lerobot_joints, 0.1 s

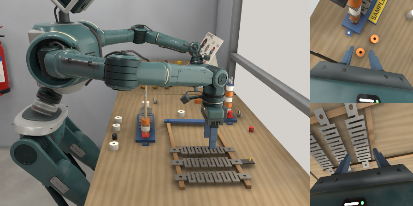R joints 96 46 -105 79 -84 80 -149, 541 -300 54, 0 0 -100, -2 100 0, 66. L joints 93 42 -109 58 -50 64 -70, 607 267 53, 13 -49 -86, -97 -26 0, 46. Torso joints 315. Base. Camera 338 -1173 490, 3 94 -34, 100 -2 1
{"right_j1.pos": 96.1, "right_j2.pos": 46.2, "right_j3.pos": -105.0, "right_j4.pos": 79.1, "right_j5.pos": -83.8, "right_j6.pos": 80.3, "right_j7.pos": -149.1, "right_grip.pos": 60, "left_j1.pos": 93.3, "left_j2.pos": 42.2, "left_j3.pos": -109.2, "left_j4.pos": 58.4, "left_j5.pos": -49.5, "left_j6.pos": 64.2, "left_j7.pos": -70.5, "left_grip.pos": 41, "t1.pos": 314.7, "forward.pos": 0.0, "left.pos": 0.0, "turn_left.pos": 0.0}

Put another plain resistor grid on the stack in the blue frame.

{"right_j1.pos": 95.1, "right_j2.pos": 45.8, "right_j3.pos": -105.1, "right_j4.pos": 78.8, "right_j5.pos": -84.3, "right_j6.pos": 79.4, "right_j7.pos": -148.9, "right_grip.pos": 60, "left_j1.pos": 93.3, "left_j2.pos": 42.1, "left_j3.pos": -109.2, "left_j4.pos": 58.4, "left_j5.pos": -49.5, "left_j6.pos": 64.2, "left_j7.pos": -70.5, "left_grip.pos": 41, "t1.pos": 314.6, "forward.pos": -0.3, "left.pos": 0.0, "turn_left.pos": 0.0}
